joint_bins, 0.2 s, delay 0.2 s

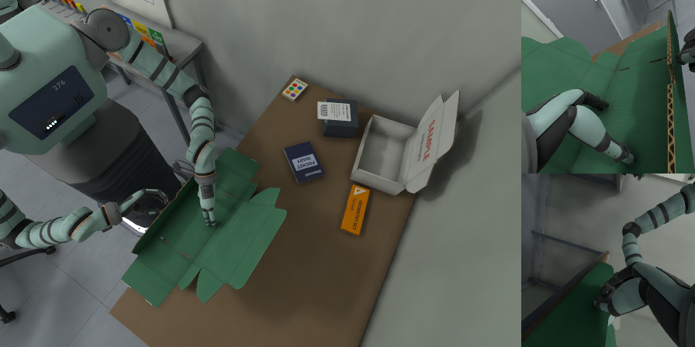R joints 13 22 -17 128 75 -64 -77, 438 -52 837, 79 36 -50, -32 93 15, 10, tips 17 29 104, 18 51 105, 3 52 105. L joints 50 23 -31 96 68 -85 33, 541 16 794, -6 -12 -99, -73 68 -4, 81, tips 13 8 104, 18 -86 105, 2 -90 105. Torso joints 178. Base. Camera 806 -107 1574, -22 37 -90, 85 53 1

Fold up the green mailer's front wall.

134 127 129 122 131 119 136 41 127 128 128 128 128 128 128 128 128 128 128 128 128 128 128 128 219 128 128 128 128 128 128 129 129 128 128 128 128 128
